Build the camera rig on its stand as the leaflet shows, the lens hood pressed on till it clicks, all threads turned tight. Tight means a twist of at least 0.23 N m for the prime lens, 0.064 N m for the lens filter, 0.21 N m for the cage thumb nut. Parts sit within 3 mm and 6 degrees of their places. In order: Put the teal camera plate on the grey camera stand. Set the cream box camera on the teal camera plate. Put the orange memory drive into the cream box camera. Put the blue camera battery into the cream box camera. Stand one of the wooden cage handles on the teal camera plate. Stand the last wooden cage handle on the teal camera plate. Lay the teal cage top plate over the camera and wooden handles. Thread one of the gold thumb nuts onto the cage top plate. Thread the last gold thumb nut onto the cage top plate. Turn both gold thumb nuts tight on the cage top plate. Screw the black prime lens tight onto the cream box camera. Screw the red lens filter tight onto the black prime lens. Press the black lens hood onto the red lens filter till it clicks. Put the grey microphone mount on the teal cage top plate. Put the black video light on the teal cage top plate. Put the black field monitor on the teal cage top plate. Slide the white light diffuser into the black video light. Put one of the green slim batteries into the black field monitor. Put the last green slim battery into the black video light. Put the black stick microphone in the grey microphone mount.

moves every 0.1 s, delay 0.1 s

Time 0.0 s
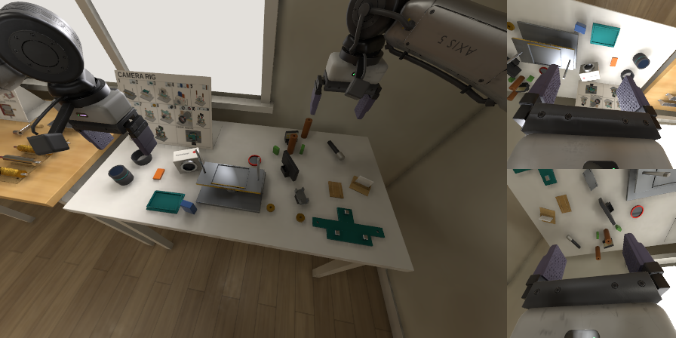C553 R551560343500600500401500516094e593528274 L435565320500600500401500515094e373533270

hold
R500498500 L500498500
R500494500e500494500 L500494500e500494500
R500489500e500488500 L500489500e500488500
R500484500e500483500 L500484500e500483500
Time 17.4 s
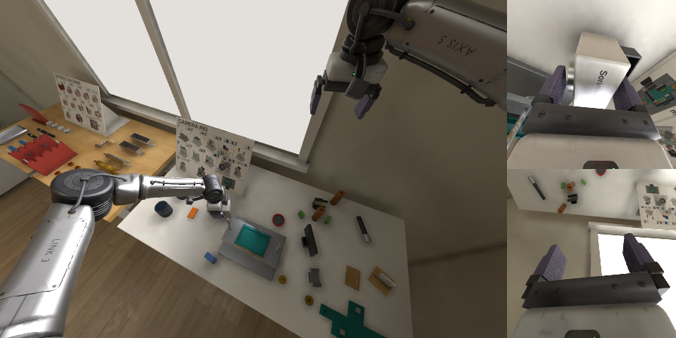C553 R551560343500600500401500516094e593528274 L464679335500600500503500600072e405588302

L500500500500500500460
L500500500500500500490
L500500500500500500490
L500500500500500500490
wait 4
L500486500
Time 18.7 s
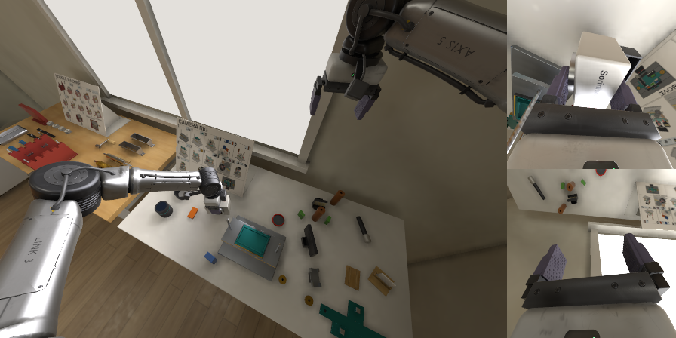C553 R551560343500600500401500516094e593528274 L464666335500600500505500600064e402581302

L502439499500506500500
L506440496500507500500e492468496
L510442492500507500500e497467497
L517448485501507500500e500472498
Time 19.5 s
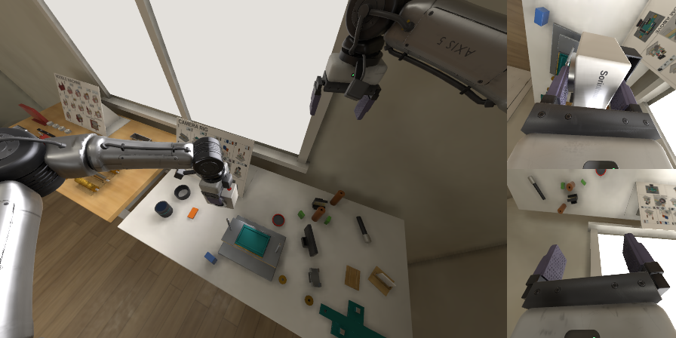C553 R551560343500600500401500516094e593529274 L477623322500600500524500597064e400557300

L541496460500507500500e533494512
L537508464500507500500e535501512
L532518469500506500500e535507511
L526530475500506500500e532516510
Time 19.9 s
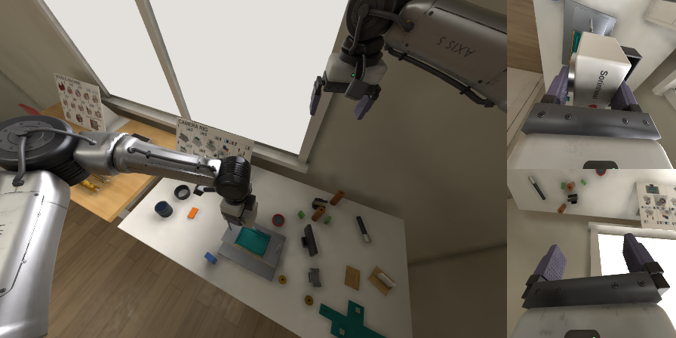C553 R551560343500600500401500516094e593528274 L493624306499600501534500594064e413554305

L520539481500506499500e526523509
L513547488500505499500e519529507
L507548493500503500500e515533505
L502539497e509526502
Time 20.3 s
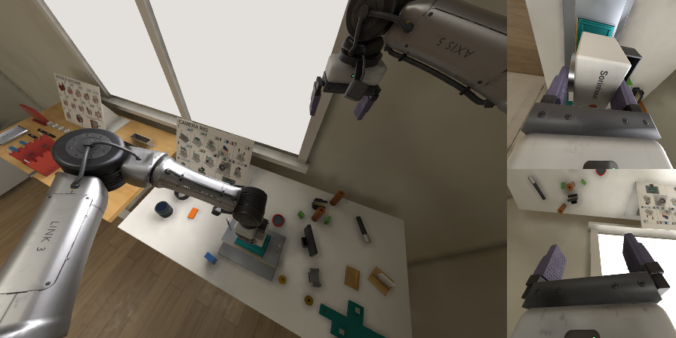C553 R551561343500600500401500516094e593529274 L501643298500600501541500591064e425565309

Re499502500 L500525500e505516501
L499512501e502507500
hold
hold
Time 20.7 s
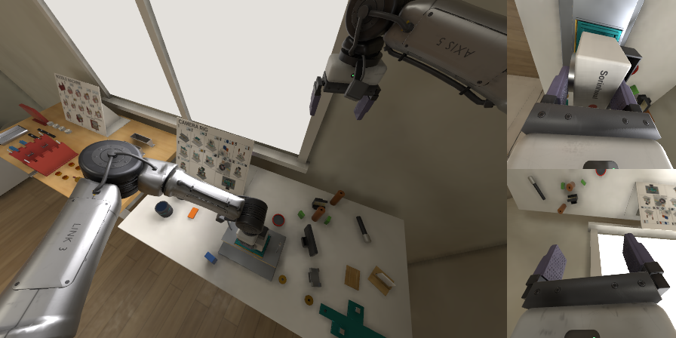C553 R551561343500600500401500516094e593529274 L501653298499600500542500591064e428573310

hold
L500502501
L500506502
L500508501
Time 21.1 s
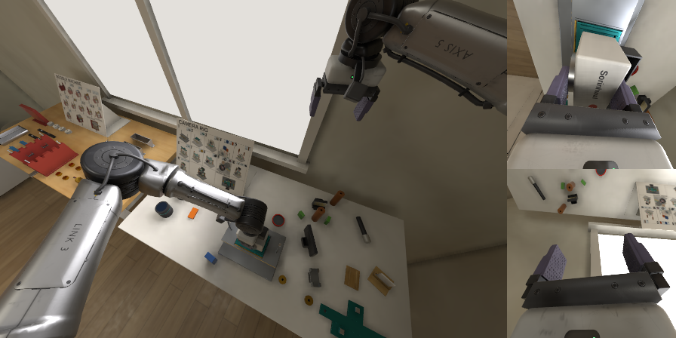C553 R551561343500600500401500516094e593529274 L501655298499600500542500591064e428574310

L500507500
L500506500
L500505500
hold
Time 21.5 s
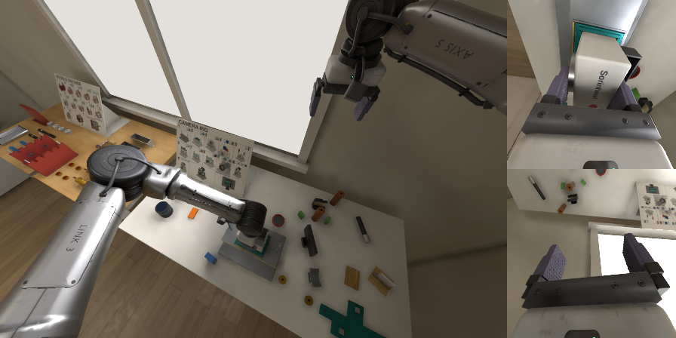C553 R551561343500600500401500516094e593529274 L501658298499600500542500591064e429576309

hold
L500501501500500500510
L500501501500500500508
hold
L500501500
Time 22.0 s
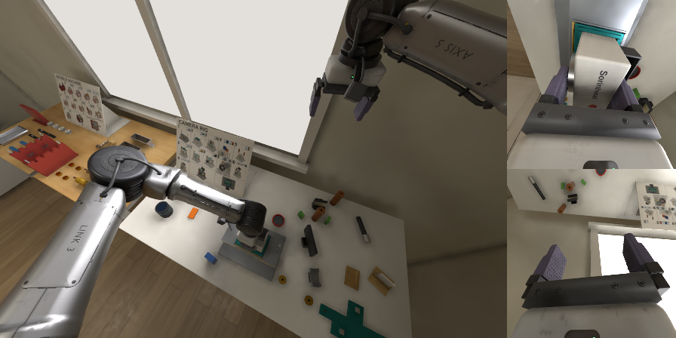C553 R551561343500600500401500516094e593529274 L501659298500600500542500591074e429577309

L500498499
L500488499
L499475501500501500500
L497464502502503499500
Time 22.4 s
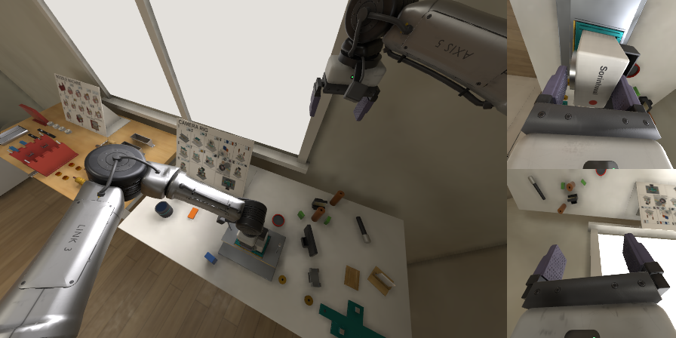C553 R551561343500600500401500516094e593529274 L501655298500600500542500591072e428576309

L495458503503507497478
L488463506505512494500e473473494
L479472510507516492500
L468484515510520490500
